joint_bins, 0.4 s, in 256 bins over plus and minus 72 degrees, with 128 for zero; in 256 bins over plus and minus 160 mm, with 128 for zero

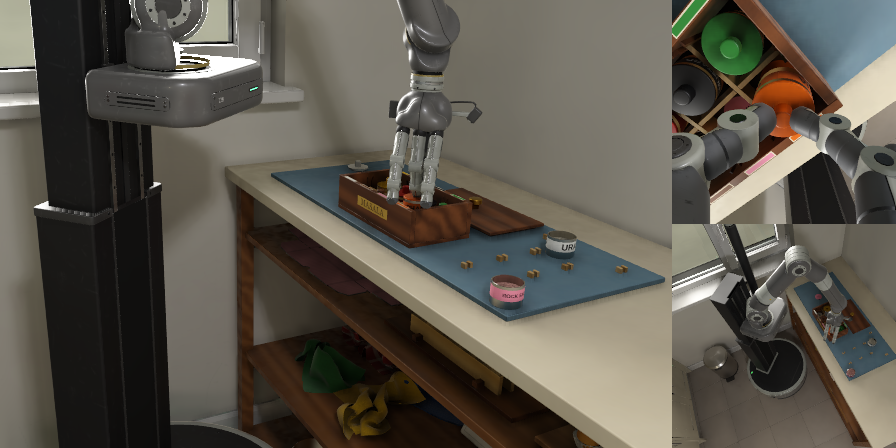R joints -27 33 2 122 -17 31 117, 454 204 119, 1 -6 -100, 6 -100 6, 9, tips 0 -18 175, 30 98 175, 0 14 177, -30 94 176. Torso joints 887. Base. Camera 737 -1137 516, -30 90 -33, 94 33 4

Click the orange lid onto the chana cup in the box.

126 136 126 127 129 119 131 0 128 128 128 128 128 128 128 128 128 128 128 128 128 128 128 128
